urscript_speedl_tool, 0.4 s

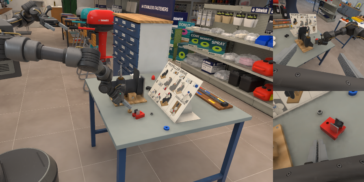R -8 633 1150, 74 67 3, 4 0 -100, 2. L -502 207 1403, 85 36 -38, -39 -6 -92, 110. Base. Camera 676, 2 41 91, 100 -6 0

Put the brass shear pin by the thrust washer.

speedl(in_tool([0.040, -0.004, -0.045, 0.03, -0.02, 0.16]), a=5) # right
rq_move(255) # right
speedl(in_tool([0.000, 0.000, 0.000, 0.00, 0.00, 0.00]), a=5) # left
rq_move(0) # left
set_base([0.000, 0.000, 0.000])
